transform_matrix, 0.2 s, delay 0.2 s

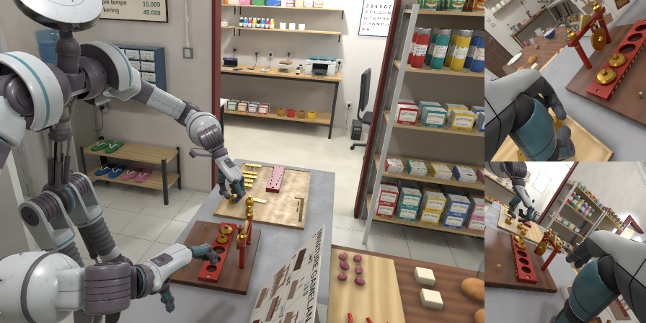R 620 -355 994, 22 44 -87, 37 79 49, 119, tips 21 -14 152, 30 130 154, 6 130 154. L 568 151 933, 6 -2 -100, -91 40 -6, 3, tips 24 -41 133, 27 -75 135, 9 -54 92. Base. Camera 909 -969 1620, -24 88 -41, 96 28 4
right matrix: -0.901 0.374 0.218 0.620 0.433 0.789 0.436 -0.355 -0.009 0.487 -0.873 0.994; gripper: 0.119; thumb: 0.021 -0.014 0.152; index: 0.030 0.130 0.154; middle: 0.006 0.130 0.154
left matrix: -0.400 -0.915 0.057 0.568 -0.917 0.399 -0.020 0.151 -0.004 -0.060 -0.998 0.933; gripper: 0.003; thumb: 0.024 -0.041 0.133; index: 0.027 -0.075 0.135; middle: 0.009 -0.054 0.092
base: 0.000 0.000 0.000

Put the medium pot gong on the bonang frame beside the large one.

right matrix: -0.901 0.374 0.217 0.620 0.433 0.790 0.434 -0.355 -0.009 0.485 -0.874 0.994; middle: 0.006 0.130 0.155
left matrix: -0.285 -0.957 0.050 0.553 -0.959 0.284 -0.015 0.230 0.000 -0.052 -0.999 0.923; thumb: 0.024 -0.041 0.134; index: 0.026 -0.075 0.135
